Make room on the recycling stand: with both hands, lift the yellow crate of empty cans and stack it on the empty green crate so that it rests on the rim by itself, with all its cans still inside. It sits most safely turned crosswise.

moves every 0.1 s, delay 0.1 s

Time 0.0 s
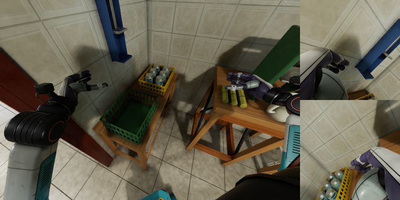C548 R591571347417527549551502586093t515490622i521603619m504605623r487605619l472601598e592600236 L447558332561520576578503437093t515510622i521397619m504395623r487394619l472399598e421605220

hold
R500499500
Re502502501 L500503500e509507501
Re503505502 L500507500e515513502
R500499499e504507502 L500509500e515516502
Re506508503 L500511500e513517503
Re507509504 L500513500e513519503
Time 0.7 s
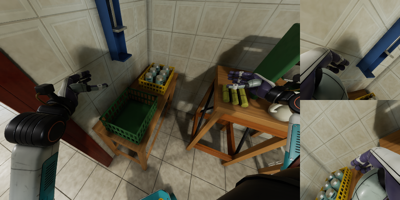C548 R591568346417527549551502586093t515490622i521603619m504605623r487605619l472601598e593599236 L447559332561520576578503437093t515510622i521397619m504395623r487394619l472399598e427607220

Re508510505 L500515500e512521503
Re508512506 L500517499e511522503
Re509512507 L500519499e511523503
Re510512507 L500520500e511524503
Re510512507 L500520500e511524504
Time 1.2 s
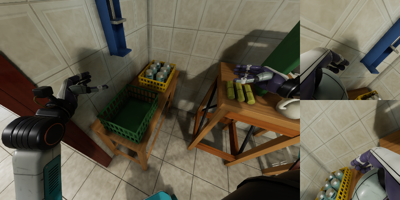C548 R592559344417528549551502586093t515490622i521603619m504605623r487605619l472601598e598595237 L448558329561520576578503437093t515510622i521397619m504395623r487394619l472399598e434609219

Re510512507 L500520500e510524504
Re509512508 L500520500e510523504
Re509511508 L500519500e509522504
Re508510507 L500517500e509521503
R500500500e507509506 L500515499e509519503
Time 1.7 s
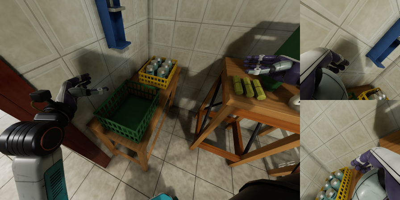C548 R593547341417528549551502586093t515490622i521603619m504605623r487605619l472601598e605590237 L450558326561520576578503437093t515510622i521397619m504395623r487394619l472399598e441611218

Re506508506 L500514499e508516503
Re505507505 L501512500e508514503
Re504505504 L500509500e508511503
R500501500 L500506499e507508502
L500503499e507504501
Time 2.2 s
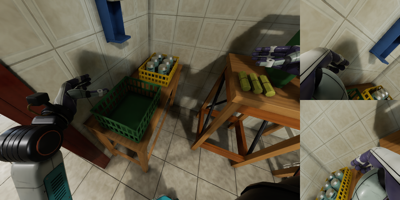C548 R594539339417528549551502586093t515490622i521603619m504605623r487605619l472601598e609586238 L451558324561520577578503437093t515510622i521397619m504395623r487394619l472399598e447612217

Le506501501
hold
hold
R498503510501501496500t500503500i500498501m500497500r500497500l500498501 L505498511502501509500t500497500i500502501m500503500r500503500l500502501e481497508
R495506521503503492500t500506500i500495502m500494500r500494500l500496502 L512494524503501518500t500494500i500505502m500506500r500506500l500504502e461492518
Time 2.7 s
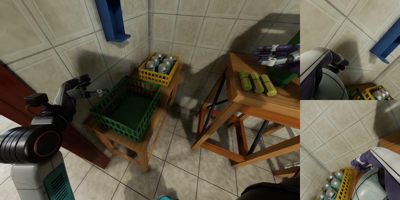C548 R594538338417527549551502586093t515490622i521603619m504605623r487605619l472601598e610586238 L451557323561520576578503437093t515510622i521397619m504395623r487394619l472399598e449612217

R490510530504504488500t500509500i500492503m500491500r500491500l500494503 L518492536505502527500t500491500i500508503m500509500r500509500l500506503e453485531
R487514533504504486500t500510500i500490503m500489500r500490500l500494503 L524491542508503534500t500490500i500510503m500511500r500510500l500506503e463483540
R483516534503503486500t500511500i500489502m500489500r500489500 L529492546509504538500t500489500i500511502m500511500r500511500e477482545
R481517532503503487500t500511500i500489502m500489500r500489500l501495502 L533492547510505539500t500489500i500511502m500511500r500511500l501505502e485479546
R479517528502502489500t500511500i500489501m500489500r500489500l501494502 L536494546511506539500t500489500i500511501m500511500r500511500l501506502e487476544
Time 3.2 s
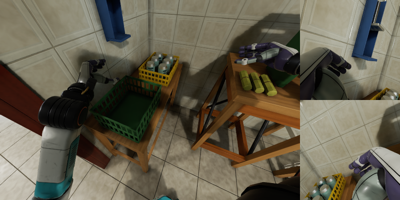C548 R589545354428541555555485582075t515502622i521592622m504593623r488593620l472594602e612584245 L461554343548542577560549437075t515498622i521408622m504408623r488407620l472406602e430604235

R477518526501502491500t500509500i500489500m500489500r500489500l500494502 L538498545511508538500t500491500i500511500m500511500r500511500l500506502e484471543
R476518525500503494500t500506500i500490500m500488500r500489500l500495502 L539503544511510536500t500494500i500510500m500512500r500511500l500505502e484468541
R476518524499504497500t500505500i500492500m500488500r500489500l500496502 L538508543512511535500t500495500i500508500m500512500r500511500l500504502e489467539
R477518526497506501500t500505500m500495500r500495500l500495502 L537514542512513533500t500495500m500505500r500505500l500505502
R478519528494509504500t500506500i500494500m500495500r500495500l500493502 L535519541510516530500t500494500i500506500m500505500r500505500l500507502
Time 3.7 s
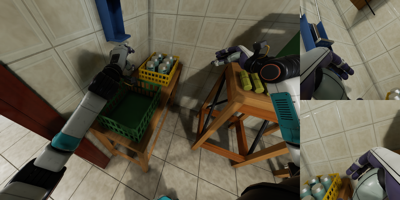C548 R577556370437551559556476579046t515515622i521576623m504575623r488576620l472587605e610585256 L481555369525551582499585447046t515485622i521424623m504425623r488424620l472413605e422588259

R478520532492513509500t500507500i500495500m500497500r500497500l500491502 L529524540508518525500t500493500i500505500r500504500l500509502
R478520536490516514500t500507500l501490502 L522525537505519520500t500493500l500510502
R479521541487520517500t501508498i500493499m500496499l501492501 L515522531500519513500t500492498i500507499m500504499l500508501
R479520543486524518500t500500499i500499500m500499500l500499500 L510516525496518507500t500500499i500501500m500501500l501500500
R477519541485526517500t500501500i500501500l500499500 L506511517491515503500t500499500i500499500l501501500
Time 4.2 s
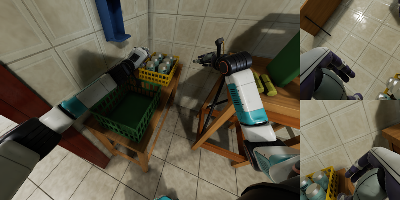C548 R565567389444550566578503563030t515524622i521569623m504569623r488571620l473574608e593592278 L496568390530553580448579467030t515476622i521431623m504430623r488430620l472426608e422565278

R475519539485526515500m500501500l500499500 L506506510486512502500l500502500
R473517535487524511500m500501500 L506504505483509503500m500499500l500503500
R472515530487523507500e451480539 L505504502482506505500
R473513524488521502500l500499500 L501507499481502507500
R475510519490518498500 L497509498481498509500
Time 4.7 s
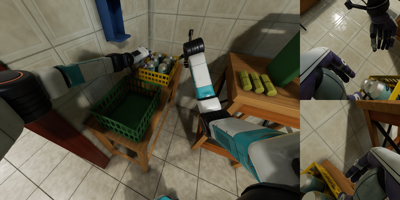C548 R551578410465557574592536516029t515525622i521570623m504569623r488571620l473572608e561587304 L499573395541572556436566461029t515475622i521430623m504431623r488430620l473428608e428537290

R477508514492516495500 L491510498483494511500e518461505
R481505511493514492500 L486509498485491512500e516466503
R485503507495510492500 L483507499488491511500e515473502
R490501504497506494500 L485504501492492509500
R496501501498503496500 L492502500
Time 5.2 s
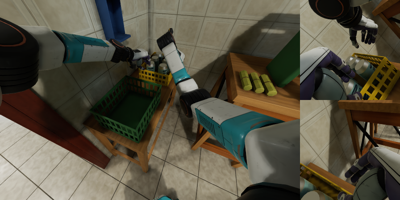C548 R541582418493570571595526484029t515525622i521570623m504569623r488571620l473572608e543574316 L493579393520592534432538437029t515475622i521430623m504430623r488430620l473428608e437517293

R499500500
L499500499
hold
hold
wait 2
L501499499
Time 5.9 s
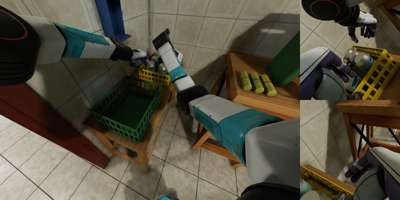C548 R539582418497571570596522481029t515525622i521570623m504569623r488571620l473572608e541572317 L490580393515594532433533434029t515475622i521430623m504430623r488430620l473428608e439515293

hold
hold
hold
R502507503
R504515506
R507523509
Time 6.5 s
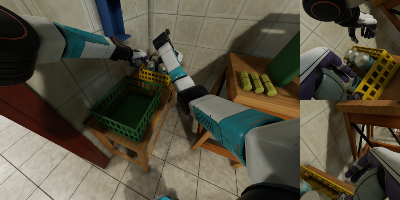C548 R540584419497571570596522481029t515525622i521570623m504569623r488571620l473572608e541572318 L490580393515594532433533434029t515475622i521430623m504430623r488430620l473428608e439514293

R508528511
R507528511
R505525510
R504521508
R504518507
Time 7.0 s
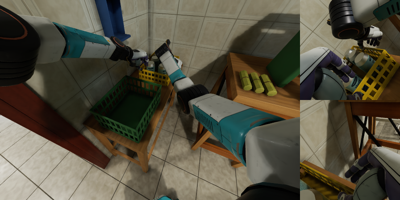C548 R543598425497571570596522481029t515525622i521570623m504569623r488571620l473572608e541571318 L490580393515594532433533434029t515475622i521430623m504430623r488430620l473428608e439514293

R503515506
R502512505
R501507503
hold
hold
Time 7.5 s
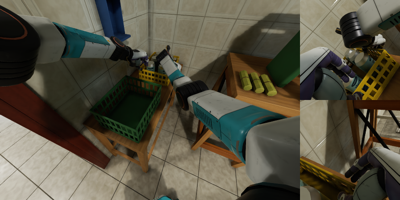C548 R545606428497571570596522481029t515525622i521570623m504569623r488571620l473572608e540568320 L490580393515594532433533434029t515475622i521430623m504430623r488430620l473428608e439514293

hold
hold
R501499499
R501498499
hold
hold
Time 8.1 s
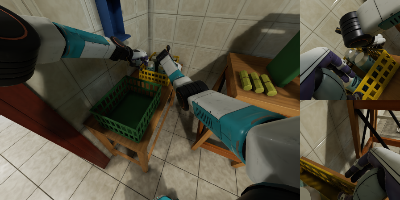C548 R545606428497571570596522481029t515525622i521570623m504569623r488571620l473572608e540568320 L490580393515594532433533434029t515475622i521430623m504430623r488430620l473428608e439514293

hold
Rt500503500i500495500m500497500r500495500l500496500
Rt500505500i500494500m500495500r500494500l500495500
Ri500493499r500494500l500495500
Rt499505500i500493499m500495500r500494500l500495500
Rt499504500m500495500r500494500l500495500
Rt500504500m500495500r500494500l500495500
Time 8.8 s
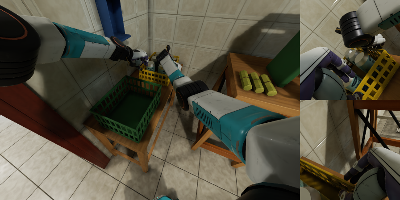C548 R545606428497571570596522481018t515530622i521562623m504564623r488564620l472566608e540568320 L490580393515594532433533434029t515475622i521430623m504430623r488430620l473428608e439514293

Rt500504500i500498500m500495500r500494500l500495500
Rt500504500i500496499m500495500r500494500l500495500
Rt500504500i500495499m500495500r500494500l500495500
Rt500505500m500495500l500495499
Rt500505500i500497499m500497500r500499499l500495499
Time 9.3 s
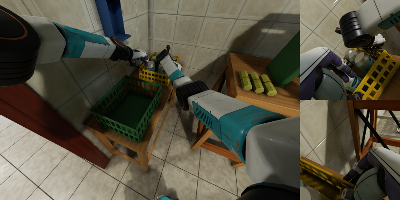C548 R545606428497571570596522481005t515536622i521556621m504557623r487555620l472558608e540568320 L490580393515594532433533434029t515475622i521430623m504430623r488430620l473428608e439514293

Rt500502499i499500500m500499499r500497499l500496499
Rt502518492i499492497m500495497r501495498
Rt505533480i499483493m501490494r501494498
Rt507542471i499476489m501486493r501492497
Rt507540472
R500499500500499501500t507540472m501486493r501492496l500499500
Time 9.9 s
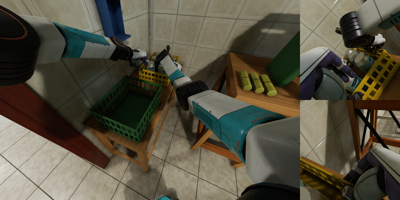C548 R545606428497571570596522481000t515539622i521553621m504554622r487553620l472553606e540568320 L490580393515594532433533434029t515475622i521430623m504430623r488430620l473428608e439514293

R501499500500497501500r502492496
R503499501500494500500
R505499502500492500500t507541471r501493497
R506499502500489501500
R507499503500487501500r500496498
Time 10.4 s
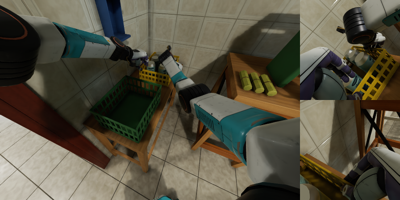C548 R546606429490572569597522491000t516539622i521553621m506554622r488551619l472552606e543571318 L490580393515594532433533434029t515475622i521430623m504430623r488430620l473428608e439514293

R507499504500485501500
R506499504501483501500
R506499504501482501500
R507499504500482501500e523504496
R506499505500482501500
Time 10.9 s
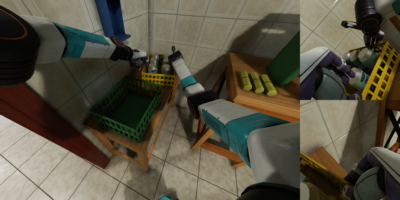C548 R549606431470572563596522520000t516539622i521553621m506553622r487551618l472552606e552576315 L490580393515594532433533434029t515475622i521430623m504430623r488430620l473428608e439514293

R505499505500482502500
R504499504500482502500
R504499504500482501500
R503499504500482501500
R502499504500482501500
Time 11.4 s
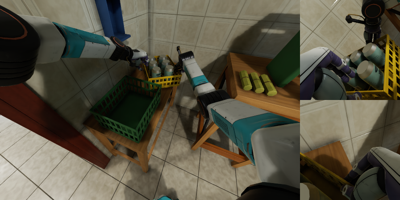C548 R550606434451572550583522551000t516539622i521553621m506554622r487551618l472552606e561575315 L490580393515594532433533434029t515475622i521430623m504430623r488430620l473428608e439514293

R501499504500482501500
R501499503499482501500
R499499501499482501500t506541471i499477489r501498499
R497499499500483501500
R495499496500483501500
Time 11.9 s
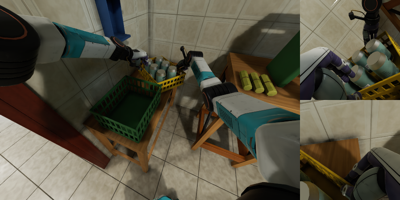C548 R550606435437572531562522575000t516539622i521554621m506554622r488551618l472552606e565569318 L490580393515594532433533434029t515475622i521430623m504430623r488430620l473428608e439514293

R494499493499483501500
R493499489499486501500
R491499485499489501500
R492499484499492501500
R495499487
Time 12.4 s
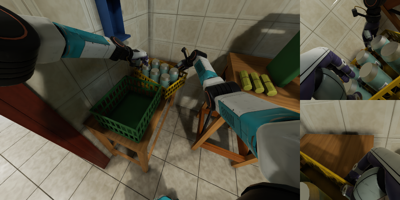C548 R545606429432572514542522588000t516539622i521554621m506554622r488551618l472552606e567568318 L490580393515594532433533434029t515475622i521430623m504430623r488430620l473428608e439514293

R498499492
R499499497
hold
hold
L500507499500499502500
Rt505541471r500498500 L501516499501498503500
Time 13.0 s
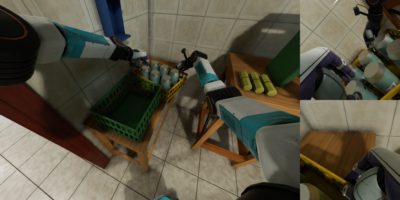C548 R545606426431571513540522589000t516539622i521553621m506554622r488552619l472552606e568571315 L490580393515594532433533434029t515475622i521430623m504430623r488430620l473428608e439514293

L503525498502497504500e501512501
L504530497502497505500e503516502
R500499499 L502530498502498504500e503519502
Rm499486493r500497499 L499526500
L498523501
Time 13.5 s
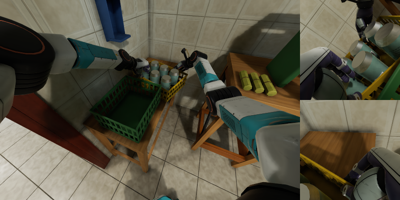C548 R544606426431571513540522589000t516539622i521554621m506554622r488552619l472552606e568571315 L491594393507594535434530432029t515475622i521430623m504430623r488430620l473428608e441521294

L499519501
Rm502489494r501496499 L499517501e499521499
L498515501
L498509500
Rm500487493
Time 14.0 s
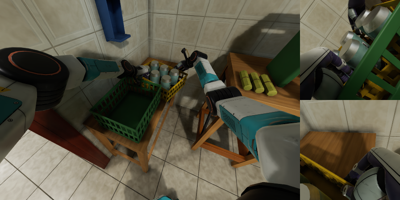C548 R545606426431571513540522589000t516539622i521554621m505554622r488552620l472552606e569572315 L490605393506594535434530431029t515474622i521430623m504430623r488430620l473428608e441533294

hold
Rm498485492 Lt499501500
Rm496484491 Lt500499500i500503500m500502500r500503500l500503500
Lt500495500i500506500m500505500r500506500l500507500
Rm499487493 Li500506500
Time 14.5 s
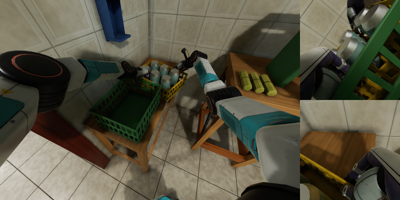C548 R545606426431571513540522589000t516539622i521553621m506553622r488551620l472552606e568571315 L490605393506594535434530431028t515474622i521431623m504431623r488431620l473429608e441533294

Lt500495500i500507499m500505500r500506500l500505500
Lt500496500i500506499m500505500r500506500l500504500
Rm498485492 Lt500496500i500501500m500505500r500506500l500504500
Lt500496500i500499500m500505500r500506500l500504500
Lt500496500m500505500r500501500l500504500
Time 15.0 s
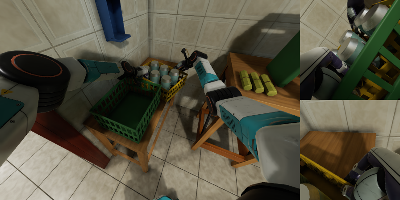C548 R544606426431571513540522589000t516539622i521553621m507553622r488551620l472552606e569572315 L490605393506594535434530431014t515467622i521438623m504439623r488440620l472437608e441533294

Rt506542470m501490495 Lt500496500m500505500r500501499l500504500
Rm502492496 Lt500496500m500501500l500504500
Lt500496500l500501500
Rm501490495 Lt499496500m500500499l500499500
Lt499496500
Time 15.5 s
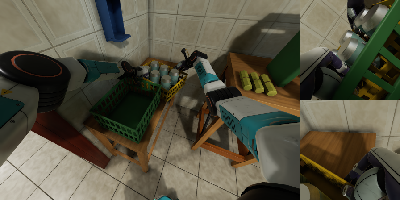C548 R544606426431571513540522589000t515539622i520553621m504554622r488552620l472552606e569572315 L490605393506593535434530432007t516462622i521437623m504441624r487440620l472442608e441533294

Lt500496500
Rm502491496 Lt502485493i499510498m500506498r500503499l501503500
Lt505470482i499519494m501511495r501506498l501504499
R500498499 L500498500t507460470i499526490m501515492r501508497l501505499
R500493499 L500493500t507462472i499524491m501515493l500503499
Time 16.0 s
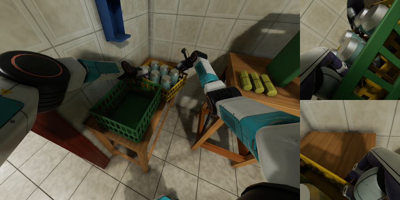C548 R544606426431571513540522589000t515539622i520553621m502554622r488552620l472552606e569572315 L490605393506594535433530432001t515457621i521440622m504442623r487441620l472442608e441533294

R500485500 L500485500t507462472l500501500
R501474500 L499474500i500521492l501500500e491484499
R501467499 L499466499l501499500e489480499
R501461499 L499460499l501501500e489475498
R501455500t505541471m502490495r500495498 L499455499e488473496
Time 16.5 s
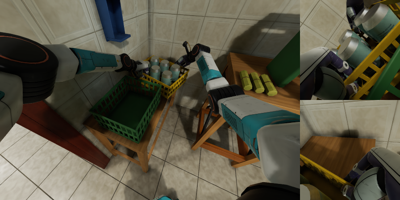C548 R544595426431572513540522589000t515539622i520553621m503554623r488552620l472552606e570570316 L490594393505594534433529431000t517458621i528442622m505443623r488442619l474443607e440526293

R500452499 L499452498l498500500e488473495
R500451497 L498451496l498501500
R498452494500498501500 L496452491
R495456491 L495456487501499498500i491521491l499503500
R492466487499498500500 L492467483501498499500
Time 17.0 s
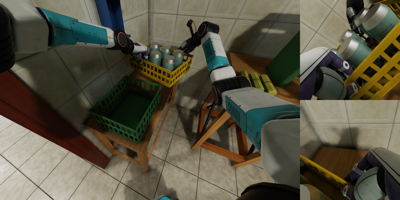C548 R543570424431571513539522589000t515539622i520553621m503554622r487552620l472552606e572563319 L489569391505594534434529431000t518458621i529442622m505444623r488442619l473444607e435508290

R491477485499497500500e506498499 L491478480501498499500
R491489486499497501500e506503497 L491489481l501500500
R493496488e503505496 L492495485501499498500
R497497494 L495498492
R501497498500499501500 L498498497501499499500r501507497l501502500
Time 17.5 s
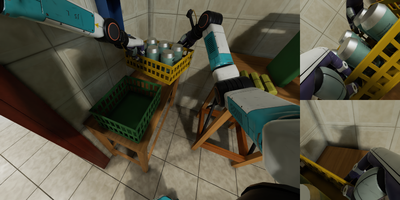C548 R538563418431572510537522590000t515539622i520553621m503553622r487551620l472552606e574563318 L485562382504594535436529429000t517457621i523442622m505443623r487442619l473444607e432492284

hold
hold
R497498494500499501500 L496497492501499498500
R493497488500498501500 L493498485501498498500
R490497484499497501500 L490498479501497499500
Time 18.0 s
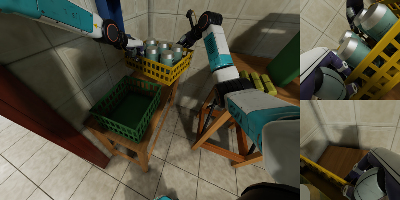C548 R537563416431572510535522591000t515539622i520553621m503553622r487551620l472552606e574564318 L484562380504594534437529428000t517457621i523442622m505443623r488442619l473445607e432489283

R488498482499497501500 L489498477501497499500
R487498481500497501500 L488498475501497499500t504463473m500514492e496480486
R487498480500496501500 L488498475501497499500
R488497482499497501500 L488498478501497499500
R490497485499498501500 L490499480500497499500
